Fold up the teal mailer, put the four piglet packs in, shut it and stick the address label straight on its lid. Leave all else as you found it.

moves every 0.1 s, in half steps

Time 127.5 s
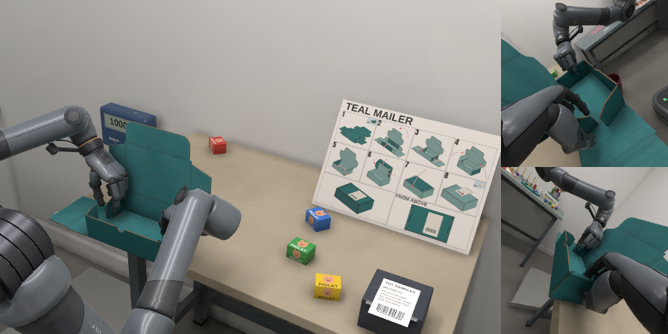C528 R463690507481593530439464570000t513539621i525559623m506546563r486543556e458679401 L420689542503600493413506549021t516479624i526428625m506457575r487460566e328652510

Rt503507498
Rt503508498
hold
hold
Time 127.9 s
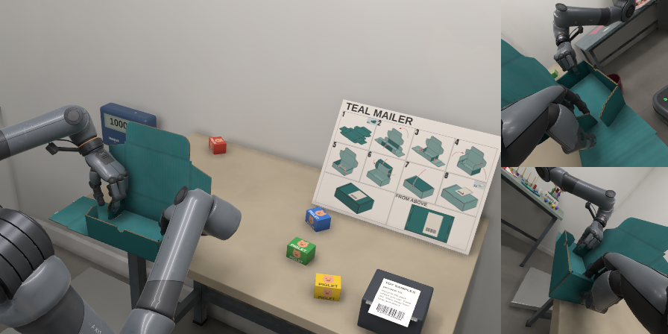C528 R463690507481593530439464570000t513539622i525559623m506545563r486543556e458679401 L420689542503600493413506549021t516479624i526428625m506455576r487460566e328652510

Rt504508497i500498499 Lm500500503
Rt504509497
hold
Rt504509497i500497500 Lt500501500i500499500m500500502
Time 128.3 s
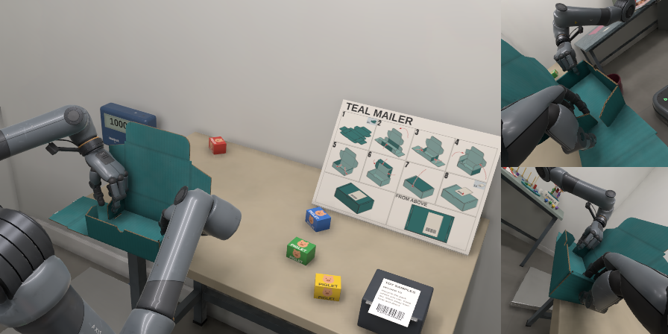C528 R463690507481593530439464570000t513539622i525559623m506545563r486543556e458679401 L420689542503600493413506549021t516479624i526428625m506456576r487460566e328652510

R492542501 L501496502500496500500t501507500i501493500
R494540500t504510496 L501470497502488499500t501509500i501491500m500500502
R496538499 L501448491504480494500t500507500m500501499
R497536499i500497499m500499502 L502444487507472491500m500501497
